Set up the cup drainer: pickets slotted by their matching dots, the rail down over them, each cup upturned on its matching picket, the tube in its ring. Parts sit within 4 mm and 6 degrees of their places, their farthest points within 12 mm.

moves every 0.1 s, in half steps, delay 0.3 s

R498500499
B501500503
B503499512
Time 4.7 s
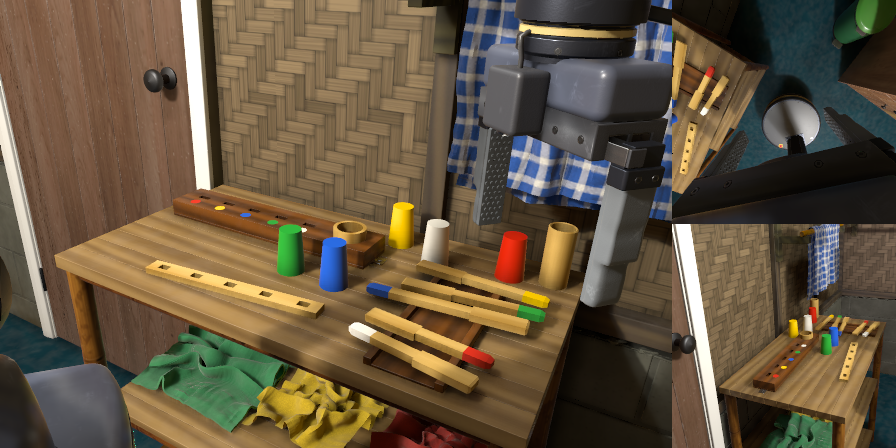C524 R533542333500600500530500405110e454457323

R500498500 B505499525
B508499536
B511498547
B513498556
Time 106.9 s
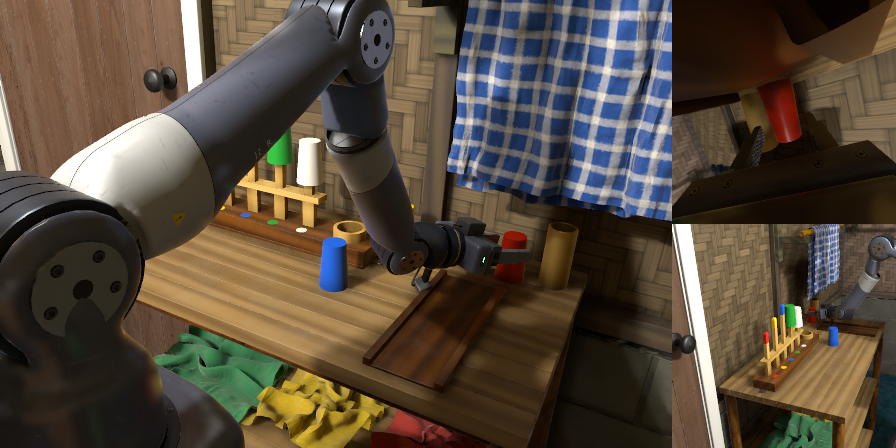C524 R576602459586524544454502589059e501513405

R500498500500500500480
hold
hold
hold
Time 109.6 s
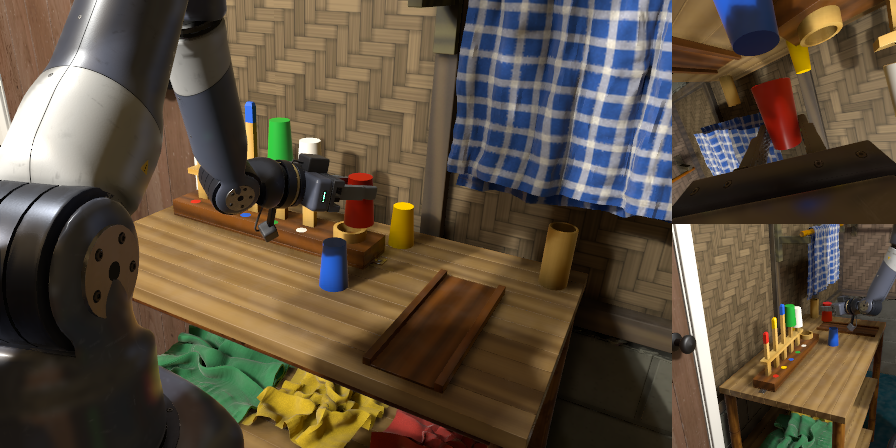C524 R510575459580524555443502582041e458481401

R402454554502490501500
R403456559502490501500
R406458559500492500500
R407458563500492500500
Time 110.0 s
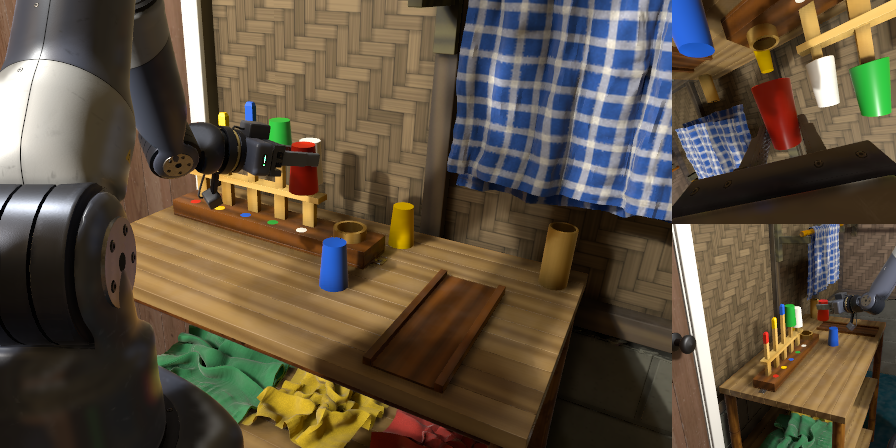C524 R488565470577524559438503579041e444476397

R409460567500490500500
R411464574500490500500
R416466578500492500500
R422470581500492500500
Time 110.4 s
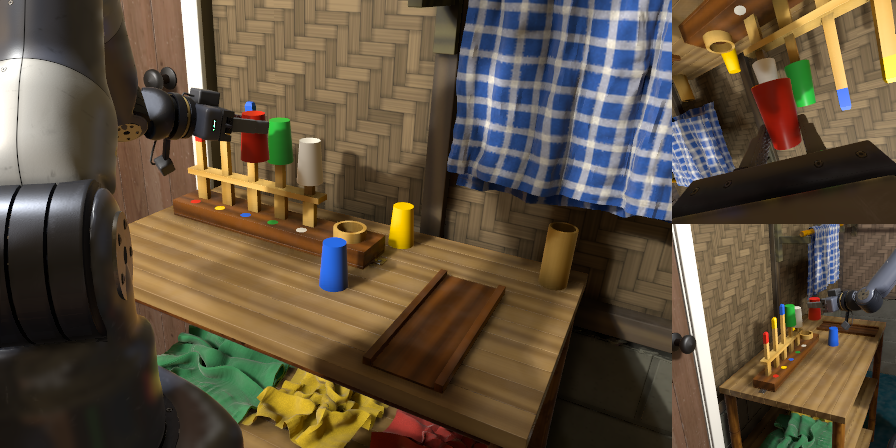C524 R467556484573524564433502574041e435476395

R428474583502492501500
R439482582502494501500
R451492579501496498500
R466500571501496498500
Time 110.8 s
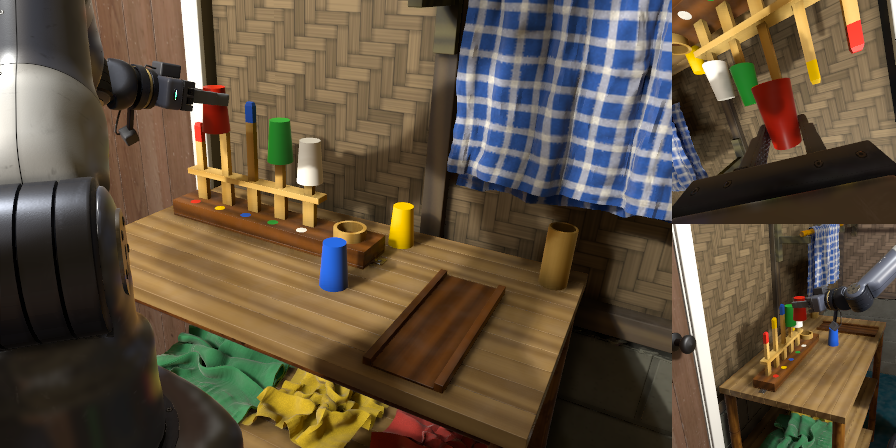C524 R448549501569524569429503570041e427481399

R480506564
R490512555
R497514544
R500512531
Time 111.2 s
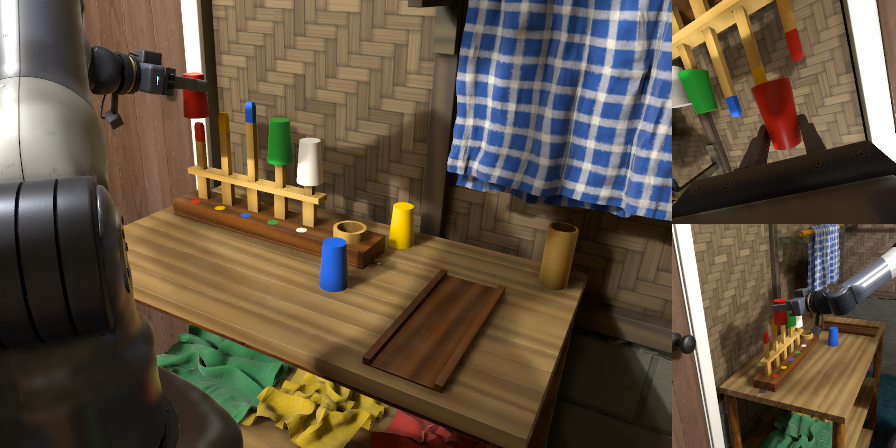C524 R437547519567523571427503568041e422492408

R501506517
R500502506
hold
hold
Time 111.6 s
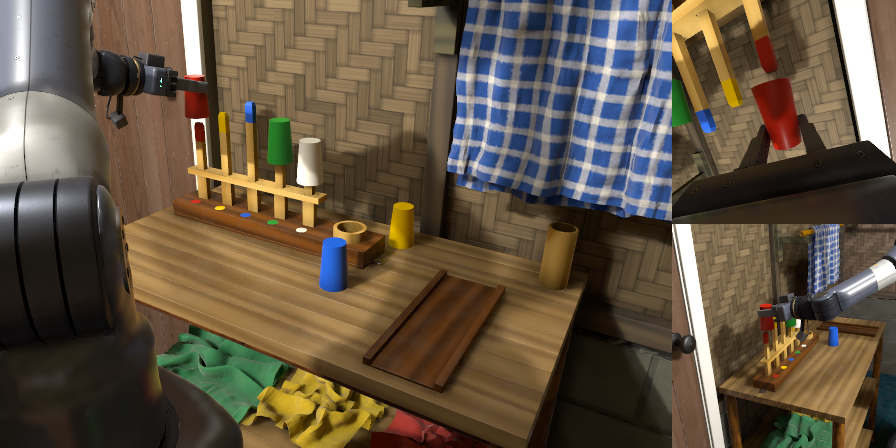C524 R435550530566523571426503568041e421503414

hold
hold
R503498497
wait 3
R501508498
